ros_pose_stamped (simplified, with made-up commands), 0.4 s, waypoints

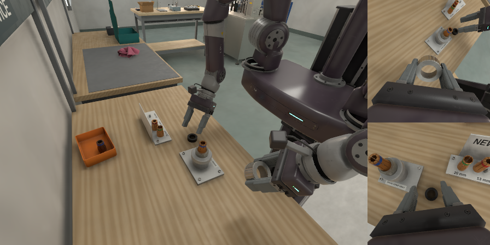R 334 -184 69, 53 28 -80, 46 -89 -1, 59. L 332 146 177, 19 -57 -80, -81 -56 20, 54. Base. Camera 610 321 539, -34 -71 -61, -91 41 2
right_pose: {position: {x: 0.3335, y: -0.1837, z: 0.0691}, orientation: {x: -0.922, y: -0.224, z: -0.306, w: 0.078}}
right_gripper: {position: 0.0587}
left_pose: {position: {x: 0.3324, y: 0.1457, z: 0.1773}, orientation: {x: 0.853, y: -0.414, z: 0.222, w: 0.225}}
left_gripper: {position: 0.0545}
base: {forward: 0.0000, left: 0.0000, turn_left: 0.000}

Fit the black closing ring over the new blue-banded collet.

right_pose: {position: {x: 0.3314, y: -0.1853, z: 0.0201}, orientation: {x: -0.923, y: -0.223, z: -0.304, w: 0.074}}
left_pose: {position: {x: 0.3324, y: 0.1457, z: 0.1773}, orientation: {x: 0.853, y: -0.414, z: 0.222, w: 0.226}}
left_gripper: {position: 0.0444}
base: {forward: -0.0001, left: -0.0002, turn_left: 0.000}
